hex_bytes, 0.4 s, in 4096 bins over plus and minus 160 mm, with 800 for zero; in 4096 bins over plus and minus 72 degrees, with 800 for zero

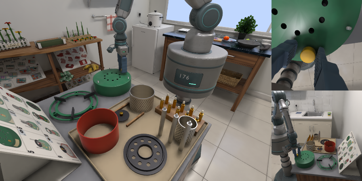R -80 368 783, 0 100 0, -38 0 93, 40. Base. Camera 454, 1 56 83, 100 -2 0

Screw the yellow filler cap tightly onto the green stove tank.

8787CC7FE8007FC33C8D3800800800
